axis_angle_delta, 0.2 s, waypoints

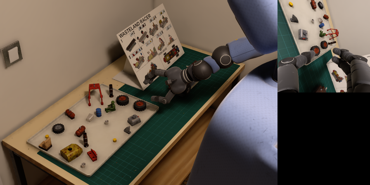R 770 -264 131, 72 37 -59, 68 -17 71, 54, tips 0 -39 176, 15 38 178, -15 38 178. Base. Camera -299 648 1151, 63 -50 -59, -62 -78 -1

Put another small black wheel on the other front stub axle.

position: 1.5 4.4 0.2; rotation: -0.72 0.35 0.60 10.9; gripper: 5.4; thumb: 0.0 0.0 0.0; middle: 0.0 0.0 0.0
base: 0.0 0.0 0.0
